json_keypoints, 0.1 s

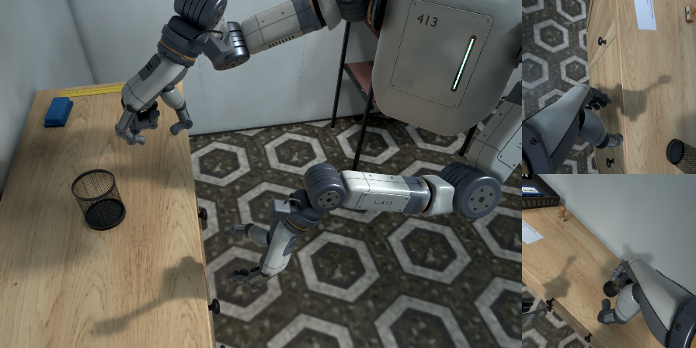R 488 -314 465, 5 8 -100, 87 -50 0, 25, tips 16 19 106, 16 74 108, 6 44 74, -10 40 66, -21 39 59. L 496 -171 266, 18 -86 -48, -50 -50 71, 66, tips 15 -6 124, 21 -87 126, 4 -87 125, -12 -88 122, -28 -89 109. Camera 830 117 909, -59 -40 -71, -56 83 0
{"right": {"points": [482.3, -323.5, 584.3, 468.5, -303.1, 464.7, 507.4, -325.6, 464.9], "thumb": [16.2, 19.1, 106.2], "index": [16.4, 74.4, 107.9], "middle": [5.9, 43.6, 74.2], "ring": [-10.1, 40.4, 66.3], "little": [-21.1, 38.8, 59.5]}, "left": {"points": [473.9, -67.6, 323.1, 474.7, -192.3, 296.3, 517.4, -149.3, 235.4], "thumb": [15.0, -6.2, 124.1], "index": [21.0, -87.3, 125.6], "middle": [4.1, -87.1, 125.4], "ring": [-12.5, -88.0, 121.6], "little": [-27.7, -89.4, 109.2]}}

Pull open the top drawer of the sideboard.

{"right": {"points": [482.3, -323.5, 563.9, 468.5, -303.1, 444.3, 507.4, -325.6, 444.4], "thumb": [16.4, 19.4, 106.7], "index": [16.8, 74.2, 108.0], "middle": [5.9, 43.9, 74.8], "ring": [-10.2, 40.4, 66.0], "little": [-21.6, 38.5, 60.0]}, "left": {"points": [473.9, -67.7, 302.2, 474.6, -192.4, 275.4, 517.4, -149.2, 214.3], "index": [20.9, -87.6, 125.6], "middle": [4.1, -86.4, 125.4], "ring": [-12.5, -87.8, 121.6], "little": [-27.7, -89.5, 109.2]}}
